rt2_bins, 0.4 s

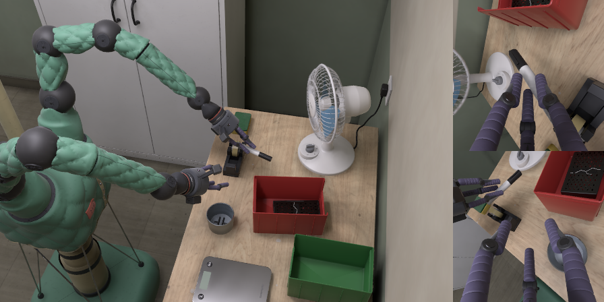R 622 19 211, 46 67 -58, 82 -57 0, 50. L 684 221 150, 74 -15 -66, -53 -73 -43, 20. Camera 887 -925 1468, -16 64 -75, 98 22 -2

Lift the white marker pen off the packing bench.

0 128 128 128 128 128 128 129 87 80 144 116 115 86 255
